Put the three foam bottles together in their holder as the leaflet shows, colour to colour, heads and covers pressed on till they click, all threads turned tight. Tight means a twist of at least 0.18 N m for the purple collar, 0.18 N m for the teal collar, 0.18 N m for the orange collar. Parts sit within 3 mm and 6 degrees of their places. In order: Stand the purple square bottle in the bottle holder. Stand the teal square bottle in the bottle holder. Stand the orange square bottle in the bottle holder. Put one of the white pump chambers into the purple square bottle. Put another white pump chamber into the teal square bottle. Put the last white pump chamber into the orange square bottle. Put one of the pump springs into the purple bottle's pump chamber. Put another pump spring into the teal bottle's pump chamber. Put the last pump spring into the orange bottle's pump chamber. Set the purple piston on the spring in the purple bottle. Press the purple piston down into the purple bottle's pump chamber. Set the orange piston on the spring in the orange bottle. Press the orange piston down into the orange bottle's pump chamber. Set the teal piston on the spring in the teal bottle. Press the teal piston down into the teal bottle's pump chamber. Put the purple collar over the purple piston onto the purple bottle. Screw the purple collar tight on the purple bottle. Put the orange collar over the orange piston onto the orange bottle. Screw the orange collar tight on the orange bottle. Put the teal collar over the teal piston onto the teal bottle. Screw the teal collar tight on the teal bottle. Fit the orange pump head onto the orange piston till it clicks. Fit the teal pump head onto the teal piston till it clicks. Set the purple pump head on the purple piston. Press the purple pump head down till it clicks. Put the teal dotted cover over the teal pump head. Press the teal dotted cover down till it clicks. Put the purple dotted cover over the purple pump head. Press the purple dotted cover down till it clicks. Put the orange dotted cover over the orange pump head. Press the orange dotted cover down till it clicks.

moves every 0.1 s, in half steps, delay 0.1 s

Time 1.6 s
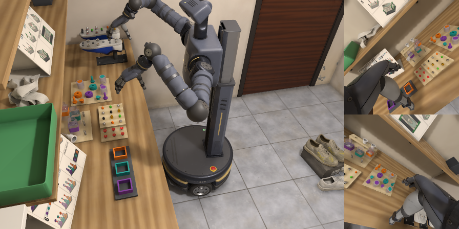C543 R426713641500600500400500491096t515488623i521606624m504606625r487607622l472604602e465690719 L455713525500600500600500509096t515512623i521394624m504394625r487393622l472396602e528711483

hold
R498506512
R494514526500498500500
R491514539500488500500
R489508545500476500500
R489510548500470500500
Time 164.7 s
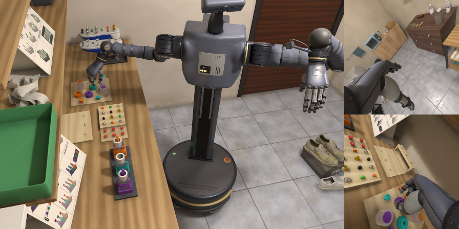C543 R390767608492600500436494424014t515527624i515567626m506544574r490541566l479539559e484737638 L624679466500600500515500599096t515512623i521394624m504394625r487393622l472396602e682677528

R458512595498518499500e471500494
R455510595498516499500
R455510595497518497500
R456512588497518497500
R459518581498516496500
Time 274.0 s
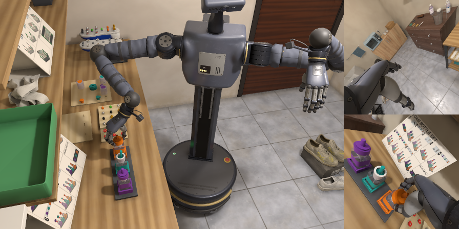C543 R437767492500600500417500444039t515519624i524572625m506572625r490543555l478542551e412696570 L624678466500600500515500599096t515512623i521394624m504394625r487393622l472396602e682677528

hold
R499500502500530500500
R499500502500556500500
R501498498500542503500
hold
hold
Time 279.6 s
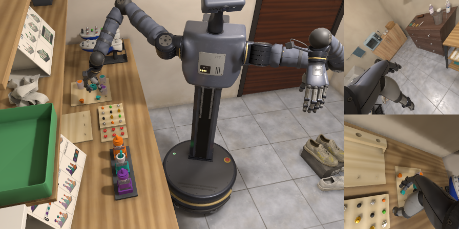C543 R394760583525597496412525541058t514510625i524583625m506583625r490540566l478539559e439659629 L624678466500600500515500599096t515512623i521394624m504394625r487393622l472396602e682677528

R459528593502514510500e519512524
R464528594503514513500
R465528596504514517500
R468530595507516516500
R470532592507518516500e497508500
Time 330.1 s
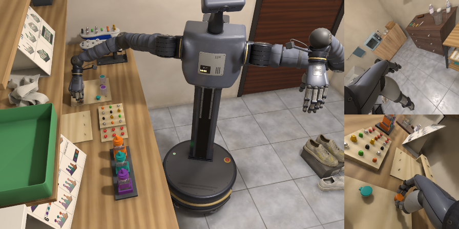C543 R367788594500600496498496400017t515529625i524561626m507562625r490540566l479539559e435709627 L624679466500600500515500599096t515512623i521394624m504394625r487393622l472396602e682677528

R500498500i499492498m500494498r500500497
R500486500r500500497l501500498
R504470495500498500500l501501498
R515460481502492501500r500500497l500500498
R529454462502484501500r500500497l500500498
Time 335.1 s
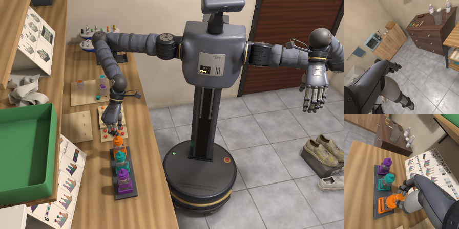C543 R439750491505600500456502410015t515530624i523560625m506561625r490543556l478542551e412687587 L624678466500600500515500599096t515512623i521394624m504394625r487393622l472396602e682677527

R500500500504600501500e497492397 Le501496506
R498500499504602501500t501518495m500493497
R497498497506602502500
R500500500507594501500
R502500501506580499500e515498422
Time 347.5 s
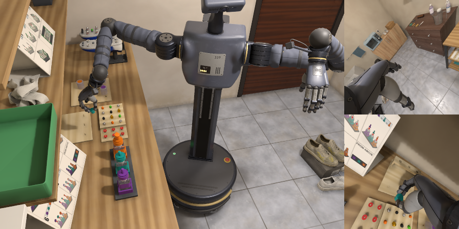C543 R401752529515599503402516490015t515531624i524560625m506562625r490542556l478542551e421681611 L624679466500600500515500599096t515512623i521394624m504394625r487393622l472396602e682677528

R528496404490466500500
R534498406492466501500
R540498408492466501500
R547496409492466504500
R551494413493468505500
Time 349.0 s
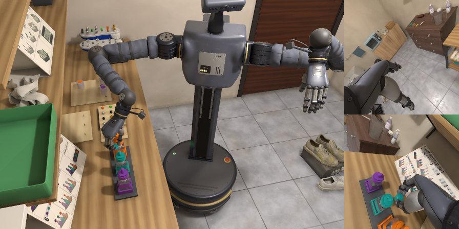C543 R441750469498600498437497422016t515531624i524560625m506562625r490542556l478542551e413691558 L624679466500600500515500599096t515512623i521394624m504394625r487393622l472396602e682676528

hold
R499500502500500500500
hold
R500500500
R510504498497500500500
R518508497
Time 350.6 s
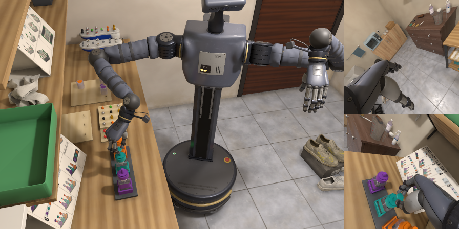C543 R443754468496600495437493423016t515531624i524560625m506562625r490542556l478542551e414693555 L625679466500600500515500599096t515512623i521394624m504394625r487393622l472396602e682676528

Rt502519494i498490496m499491496r500501500
R500520500t503522493i498488496m499489496
R501528498
R500534500t503523492
R499538502
hold
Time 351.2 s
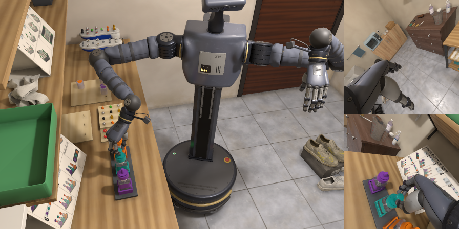C543 R444756468496600494437493423015t515531624i524560625m505562624r490543556l478542551e414694554 L625678466500600500515500599096t515512623i521394624m504394625r487393622l472396602e682676528

hold
R497530503
hold
hold
R497522503
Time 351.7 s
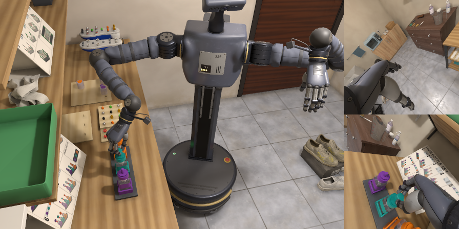C543 R444756467496600494437492423014t515531624i524560625m505562624r490543556l478542551e414694554 L625678467500600500515500599096t515512623i521394624m504394625r487393622l472396602e682676528

R496514502e500492497
R497508500e500492497
R497502500
hold
hold
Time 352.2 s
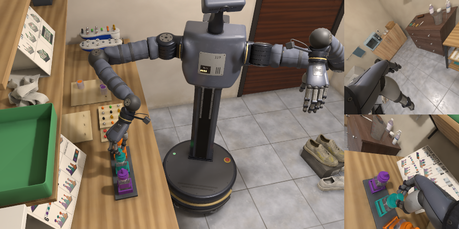C543 R444755467497600495437494423015t515531624i524560625m505562625r490543556l478542551e414693554 L624679466500600500515500599096t515512623i521394624m504394625r487393622l472396602e682677528

R499504502
R499504502
Rt502517494i498492497m500492496
Rt501506498i499497499m500497499
Rt500499500i500501500m500501500
Rt500498500i500502500m500502500
Rt500497500i500503500m500503500
Rt500496500i500504500m500504500
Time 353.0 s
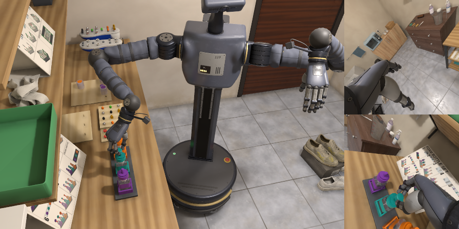C543 R444755468497600495437494423018t515529624i524561625m505564625r490543556l478542551e414693554 L624678466500600500515500599096t515512623i521394624m504394625r487393622l472396602e682677528

Rt500491500i500511500m500509500r500498503l500498504
Rt500494500i500509500m501507500r500497504l500499503
Rr500499505l501498506
Rr500500503l501500503
Rr500500502l500500503
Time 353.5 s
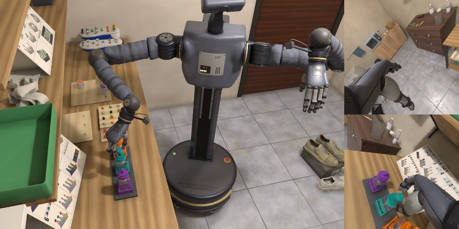C543 R444756468497600495437494423036t514521624i524572625m506572625r490540560l478540555e414693554 L624678466500600500515500599096t515512623i521394624m504394625r487393622l472396602e682677528

Rr500500502l500500502
R500496500r500500502
R500484500r500500502
R502474501r500500502l501500501
R506478508r500500502
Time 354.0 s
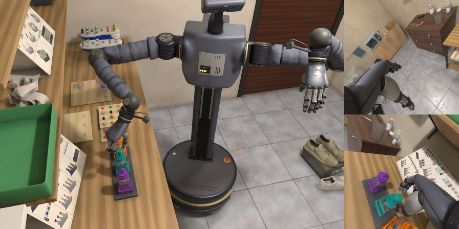C543 R444753468497600495437494423036t514521624i524572625m506573625r490541564l478540558e414692554 L624678466500600500515500599096t515512623i521394624m504394625r487393622l472396602e682677528

R512486517
R516490521
R516494521
R513496513
hold
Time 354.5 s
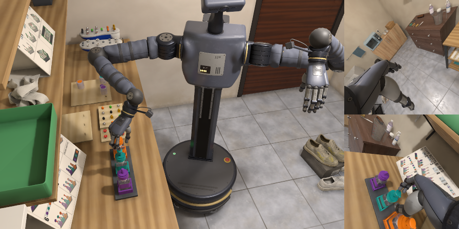C543 R447750472497600495437494423036t514521624i524572625m506573625r490541565l479540559e413691556 L624678466500600500515500599096t515512623i521394624m504394625r487393622l472396602e682677528

R500500500
hold
hold
Re500512503
Re501524506
R500502500e501532508
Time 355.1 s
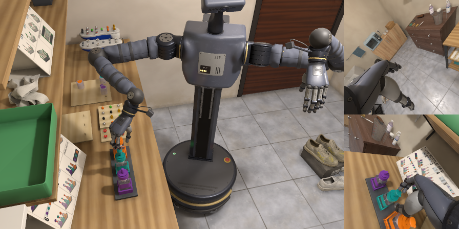C543 R447750472497600495437494423036t514521624i524572625m506573625r490541565l479540559e413692556 L624679466500600500515500599096t515512623i521394624m504394625r487393622l472396602e682677528

Re503534505
Re503534505
Re503532505
Re505536507
Re506540508
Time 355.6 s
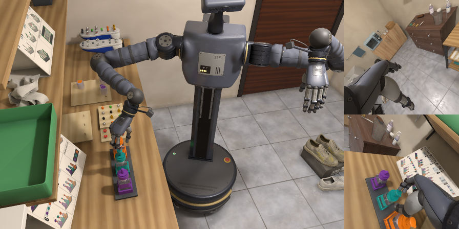C543 R447750472497600495437494423036t514521624i524572625m506573625r490541565l479540559e414701558 L624679466500600500515500599096t515512623i521394624m504394625r487393622l472396602e682677528

Re509540505
Re511544506
Re513548506
Re517550504
Re522554502
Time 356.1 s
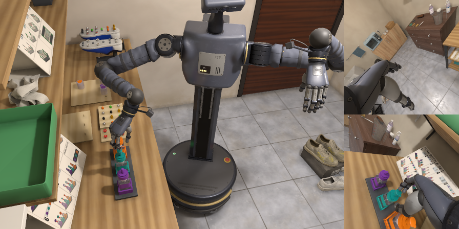C543 R447750472497600495437494423036t514521624i524572625m506573625r490541565l479540559e417713559 L624678466500600500515500599096t515512623i521394624m504394625r487393622l472396602e682676528

Re527560502
Re531564500
Re538566498
Re545568496
Re549568494
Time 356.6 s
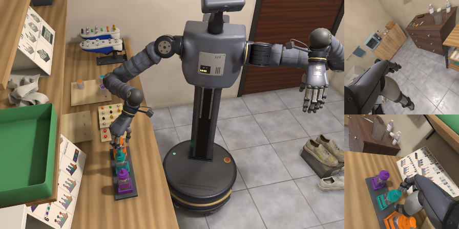C543 R447750472497600495437495423036t514521624i524572625m506573625r490541565l479540559e425730560 L624678466500600500515500599096t515512623i521394624m504394625r487393622l472396602e682677528

Re538548495
hold
hold
hold
R488488511501500498500
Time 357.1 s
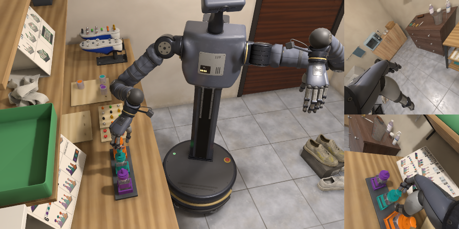C543 R447750472497600495437494423036t514521624i524572625m506573625r490541565l479540559e432739559 L624679466500600500515500599096t515512623i521394624m504394625r487393622l472396602e682677528

R475478524
R459476544501498496500
R443482562504496493500
R435486573505494494500
R433492577505492494500e489482595
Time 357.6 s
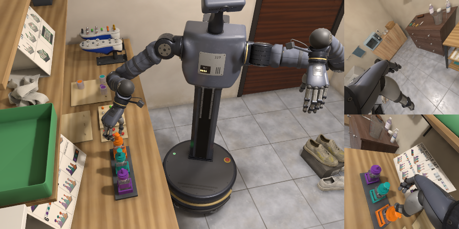C543 R437746484501600498438499421036t514521624i524572625m506573625r490541565l479540559e427734570 L624679466500600500515500599096t515512623i521394624m504394625r487393622l472396602e682677528

R438498581507492495500e509500593
R441504584508492496500e524512584
R446510585508490496500
R451516587508488496500
R458520592507488501500
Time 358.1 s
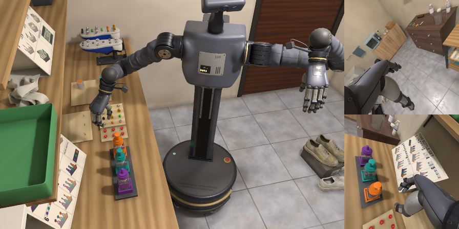C543 R421747507506600504446506416036t514521624i524572625m506573625r490541565l479540559e430735594 L624679466500600500515500599096t515512623i521394624m504394625r487393622l472396602e682676528

R464524594507488501500
R469524594506490502500
R472522594505490504500
R475522596503492503500
R475524596502494501500
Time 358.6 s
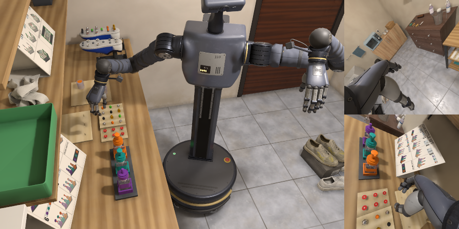C543 R412753533504600509455509411036t514521624i524572625m506573625r490541565l479540559e445740613 L624679466500600500515500599096t515512623i521394624m504394625r487393622l472396602e682676528

R477522597502494501500
R477520597500494503500
R477520597499496502500
R478518599499496502500
R478518599497496500500
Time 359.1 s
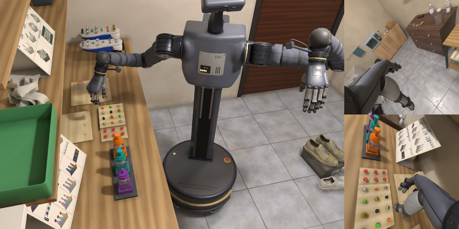C543 R406758560502600508459508409036t514521624i524572625m506573625r490541565l479540559e463741628 L624679466500600500515500599096t515512623i521394624m504394625r487393622l472396602e682676528

R478518599497496500500
R477518600496498502500
R475518599496498502500
R478520599496498502500
R478520599496498502500
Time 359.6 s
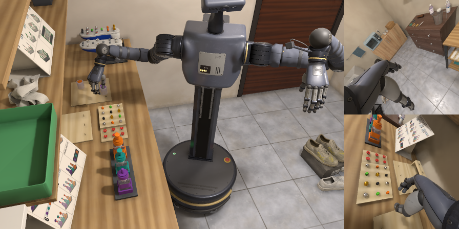C543 R401763585501600504461504408036t514521624i524572625m506573625r490541565l479540559e475738635 L624679466500600500515500599096t515512623i521394624m504394625r487393622l472396602e682676528

R478520599
R478522599497498500500
R477526597496498502500
R478528596496500502500
R480532590496500502500
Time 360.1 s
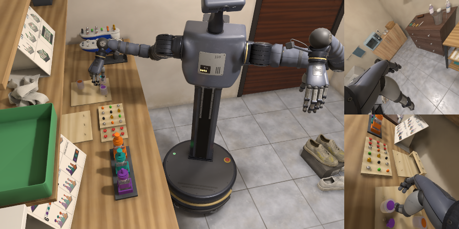C543 R394770615499600499463499407036t514521624i524572625m506573625r490541565l479540559e478735639 L624679466500600500515500599096t515512623i521394624m504394625r487393622l472396602e682676528

R482536578496500502500
R487536554
R494532529500500500500
R498518512
R500506503
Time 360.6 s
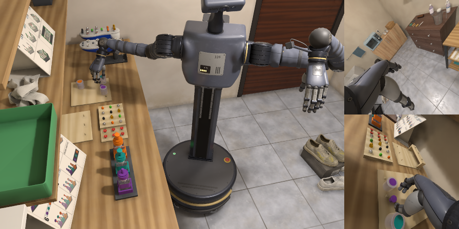C543 R391779630499600496463496407036t514521624i524572625m506573625r490541565l479540559e473733639 L624678466500600500515500599096t515512623i521394624m504394625r487393622l472396602e682676528

hold
hold
R501510496
R501522493
R499530494
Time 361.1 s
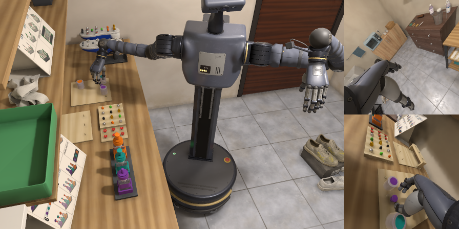C543 R391780630498600497463496407036t514521624i524572625m506573625r490541565l479540559e473733638 L624679466500600500515500599096t515512623i521394624m504394625r487393622l472396602e682676528

R500532497
R500528500
R500520500
R500510500
hold
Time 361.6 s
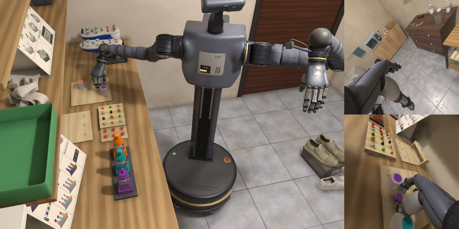C543 R391788629499600497463496407036t514521624i524572625m506573625r490541565l479540559e473736636 L624678466500600500515500599096t515512623i521394624m504394625r487393622l472396602e682676528

R500500500
hold
Rt501503500i500496500m500496500
Rt501504500i500495500
Ri500495500m500496500
Rt500503500i500495500m500496500
Rt500503500i500495500m500496500
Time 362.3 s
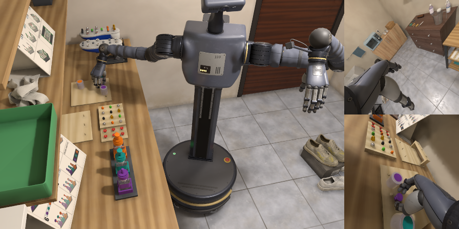C543 R391788629498600497463496407028t515525624i524567625m506568625r490541565l479540559e473736636 L624679466500600500515500599096t515512623i521394624m504394625r487393622l472396602e682676528

Ri500495500m500496500
Rt500503500i500495500m500496500
Rt500503500i500495500m500496500
Rt500503500i500495500m500496500
Rt500499500i500500499m500496500
